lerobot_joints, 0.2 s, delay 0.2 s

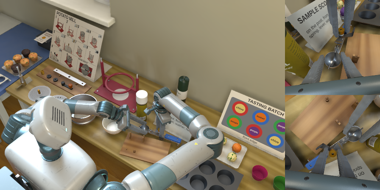R joints 88 22 -98 93 -92 82 -76, 620 -65 73, 0 0 -100, 53 85 0, 30. L joints 43 37 -62 120 -142 56 23, 599 23 42, 50 -59 -64, -77 -64 0, 52. Torso joints 761. Base. Camera -191 -546 1317, 56 41 -72, 60 -80 1
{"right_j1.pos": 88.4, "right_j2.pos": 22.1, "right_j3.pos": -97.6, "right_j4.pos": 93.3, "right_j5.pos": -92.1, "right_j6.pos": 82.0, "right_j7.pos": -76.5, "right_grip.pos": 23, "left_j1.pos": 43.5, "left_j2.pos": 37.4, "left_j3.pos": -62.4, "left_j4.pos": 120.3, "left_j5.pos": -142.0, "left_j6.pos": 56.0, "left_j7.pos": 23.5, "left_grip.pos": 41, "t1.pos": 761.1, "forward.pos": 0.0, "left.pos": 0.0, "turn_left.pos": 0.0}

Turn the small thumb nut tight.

{"right_j1.pos": 88.8, "right_j2.pos": 22.0, "right_j3.pos": -98.1, "right_j4.pos": 93.3, "right_j5.pos": -91.6, "right_j6.pos": 81.7, "right_j7.pos": -69.3, "right_grip.pos": 12, "left_j1.pos": 43.6, "left_j2.pos": 37.4, "left_j3.pos": -62.3, "left_j4.pos": 120.5, "left_j5.pos": -142.0, "left_j6.pos": 56.4, "left_j7.pos": 23.6, "left_grip.pos": 36, "t1.pos": 759.5, "forward.pos": 0.0, "left.pos": 0.1, "turn_left.pos": 0.0}
